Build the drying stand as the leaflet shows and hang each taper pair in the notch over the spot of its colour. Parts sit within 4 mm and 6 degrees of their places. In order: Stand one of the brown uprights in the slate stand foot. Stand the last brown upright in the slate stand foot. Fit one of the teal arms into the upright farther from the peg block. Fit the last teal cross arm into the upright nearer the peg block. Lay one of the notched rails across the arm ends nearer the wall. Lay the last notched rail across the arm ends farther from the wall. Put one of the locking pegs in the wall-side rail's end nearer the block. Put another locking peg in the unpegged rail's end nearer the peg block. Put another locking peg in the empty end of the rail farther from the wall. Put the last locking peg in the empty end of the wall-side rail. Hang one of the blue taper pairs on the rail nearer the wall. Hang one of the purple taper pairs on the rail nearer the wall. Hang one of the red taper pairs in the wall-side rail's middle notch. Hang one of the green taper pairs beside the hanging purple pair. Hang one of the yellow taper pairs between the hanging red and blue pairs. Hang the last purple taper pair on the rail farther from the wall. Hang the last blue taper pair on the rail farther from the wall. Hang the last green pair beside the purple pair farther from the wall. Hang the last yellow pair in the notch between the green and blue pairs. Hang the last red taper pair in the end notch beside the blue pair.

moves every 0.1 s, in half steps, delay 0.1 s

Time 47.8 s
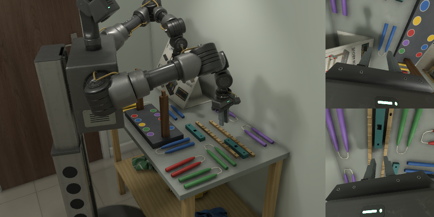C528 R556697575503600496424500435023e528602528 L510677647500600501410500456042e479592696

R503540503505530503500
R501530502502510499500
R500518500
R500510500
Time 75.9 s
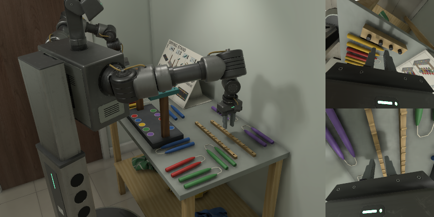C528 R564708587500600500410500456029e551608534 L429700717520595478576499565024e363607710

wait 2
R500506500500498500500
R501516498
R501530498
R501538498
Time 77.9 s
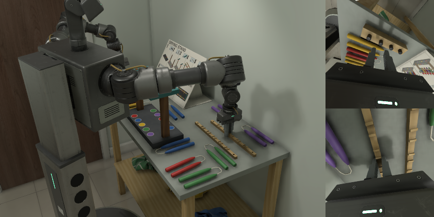C528 R564719586500600500410500456013e551615537 L429700717520595478576500565024e362608710

R500474500
R500462500
R496444501
R491426505
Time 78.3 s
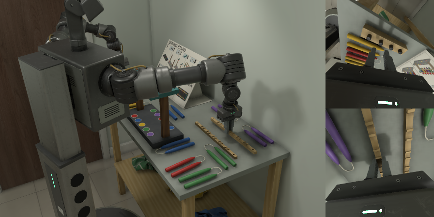C528 R564714586500600500410500456013e551612535 L429700717520595478576500565024e362608710

R476406511
R460388520e488428502
R443382532e481420514
R432382537
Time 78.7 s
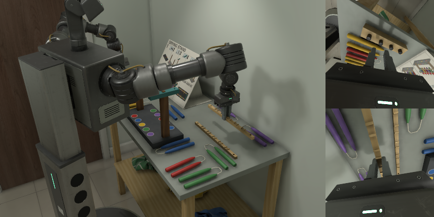C528 R559694589500600501410500456013e550600533 L429700717520595478576500565024e363607710

R425384541e471420528
R423388542e460410535
R421388544e451406538
R419392543e442408536
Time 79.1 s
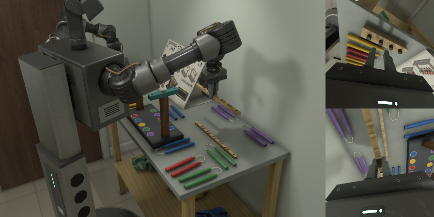C528 R544669598501600500410501456013e544582539 L429700717520595478576500565024e363607710

R413394543e439416535
R406400543e429416536
R399412545e428426538
R393424547e432444543
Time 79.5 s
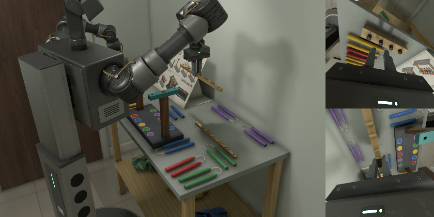C528 R525646607500600500410500456013e530562546 L429701717520595478576500565024e363607710

R383440548e436460551
R377458549e437470556
R380482546
R394502542500500500500
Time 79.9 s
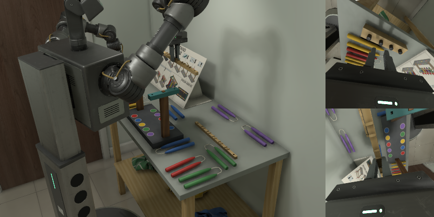C528 R500633618501600500410500456013e516552557 L429700717520595478576500565024e363607710

R423520529
R455530518
R479532508
R494526502
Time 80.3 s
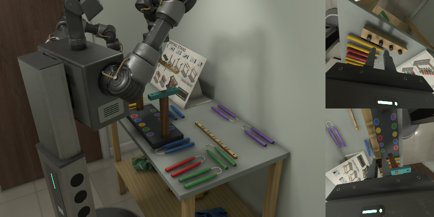C528 R483636625501600500410501456013e509554568 L428701717520595478576499565024e363607710

R499518498
R499512498
hold
hold
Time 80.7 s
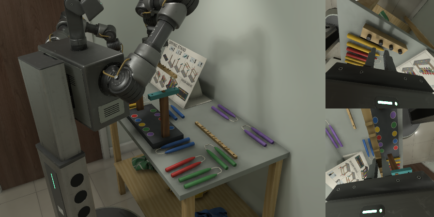C528 R482640625501600500410500456013e510556570 L429700717520595478576500565024e363607710

hold
R502500499
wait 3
R500506500
R500516500
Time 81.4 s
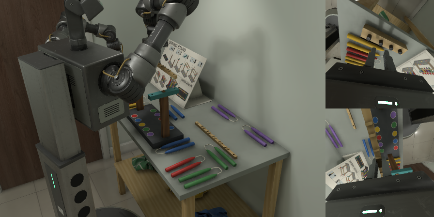C528 R482641625501600500410501456013e510556570 L429700717520595478576500565024e363607710

R502530499
R502542499499500502500
R502542499e510520512
R502536499
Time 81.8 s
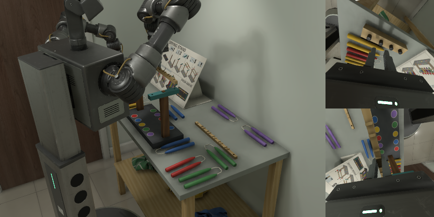C528 R482648625499600499410499456013e512560573 L429700717520595478576499565024e363607710

R499526498
R499518498
R500510500
R500506500
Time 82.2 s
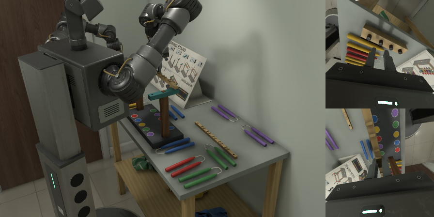C528 R482653625500600499410499456013e514563574 L429700717520595478576499565024e363607710

hold
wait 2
R499500498500500500515
hold
hold
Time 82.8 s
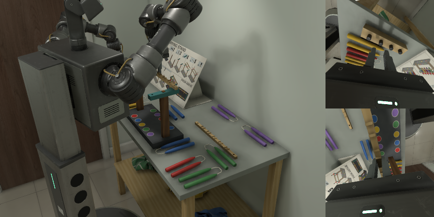C528 R482654625500600499410499456013e514564575 L429700717520595478576499565024e363607710

hold
hold
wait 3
R500494500
R500486500
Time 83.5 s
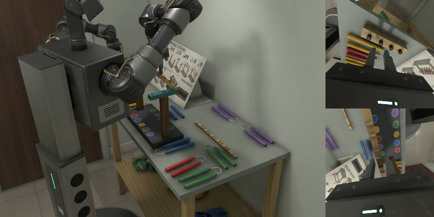C528 R482654625499600499410499456028e514564575 L429700717520595478576500565024e363607710

R500474500
R502464499
R505458496
R514456492
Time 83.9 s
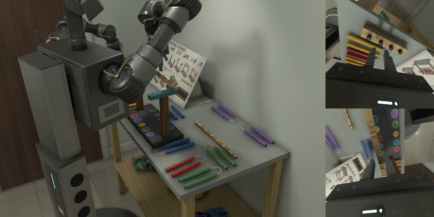C528 R482649625500600499410499456028e513561573 L429701717520595478576500565024e363607710

R537462476
R563474460
R589496442e547494427
R607518431500502500500
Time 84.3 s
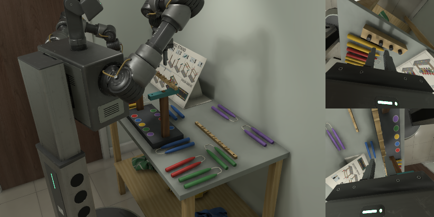C528 R490641621500600500410499456028e516557564 L428701717520595478576499565024e363607710

R608540428
R602560430
R593578435e561550440
R588588438499502498500e555554446
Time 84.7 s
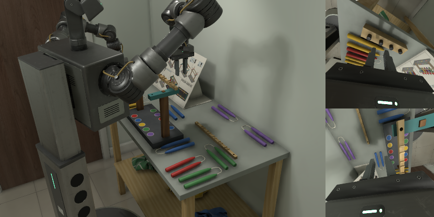C528 R513649605499600500410499457028e530563547 L429700717520595478576499565024e363607710

R581596442e551562455
R576602448e547570461
R570608456e543576468
R564614462e544592472
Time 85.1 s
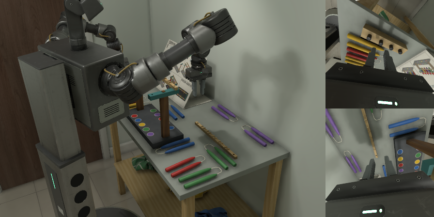C528 R531670592499600500410499457028e542576536 L429700717520595478576499565024e363607710

R553616469e539596478
R539610478501500498500e526582490
R523588487e516558497
R509564495e511550501
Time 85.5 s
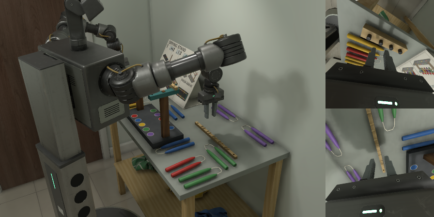C528 R542695585500600499410499457028e549596532 L429700717520595478576500565024e362607710

R502544499e508542500
R500532500e505536503
R501518502e504520499
R500510500
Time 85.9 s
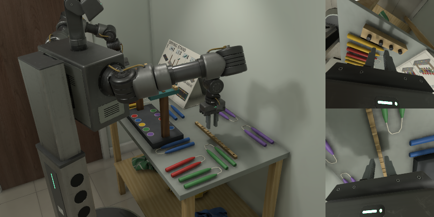C528 R544706584500600500410500457028e551605532 L429700717520595478576499565024e363607710

R498504501
hold
hold
hold
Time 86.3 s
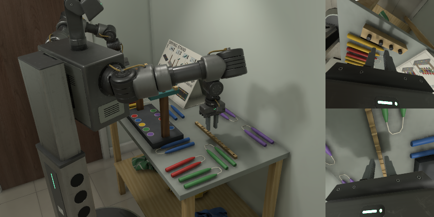C528 R543708584500600500410500457028e551607532 L429700717520595478576499565024e363607710

hold
R500506500
R501516502
R501530502
R500538500
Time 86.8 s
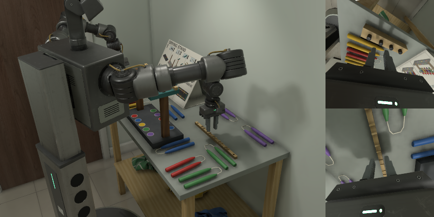C528 R544710584500600500410500457028e551608533 L429700717520595478576499565024e363607710

R500540500
R500534500
R499524498
R499514498
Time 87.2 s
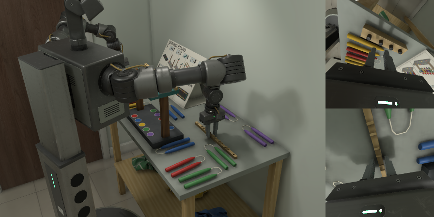C528 R544718584500600500410500457028e552613535 L429700717520595478576500565024e363607710

R500506500
hold
R500500500501500502472
hold
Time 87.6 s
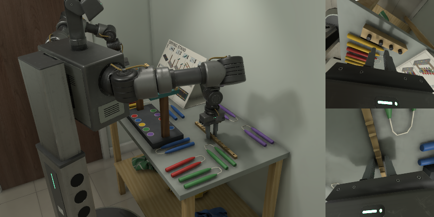C528 R544719584500600500410500457028e552615535 L429700717520595478576499565024e363607710

hold
hold
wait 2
R500494500
R500486500
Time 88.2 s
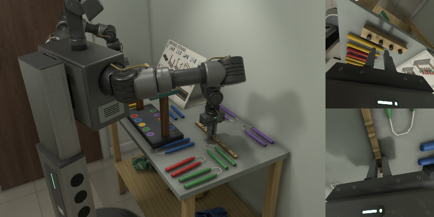C528 R544719584500600500410500457013e552615535 L429700717520595478576500565024e363607710

R500472500
R498460501
R496442501e498456492
R494424502e495444491
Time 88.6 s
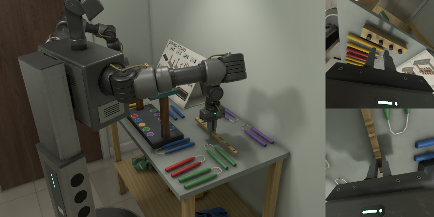C528 R543712584500600500410500457013e552612533 L429700717520595478576500565024e363607710

R481398508e491432492
R467378516500498500500e485422498
R451372523e478416511
R438374529e472416519
